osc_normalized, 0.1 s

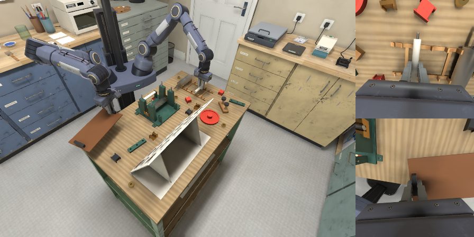R 501 -183 111, 0 0 -100, 63 -78 0, 12. L 477 415 57, 0 0 -100, -92 -39 0, 15. Base. Camera 1230 -195 777, -58 34 -74, 47 88 4

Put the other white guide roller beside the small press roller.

[0.000, 0.000, 0.000, 0.000, 0.000, 0.000, 1.00, 0.041, -0.123, 0.070, 0.000, 0.000, 0.000, 0.86, 0.000, 0.000, 0.000]
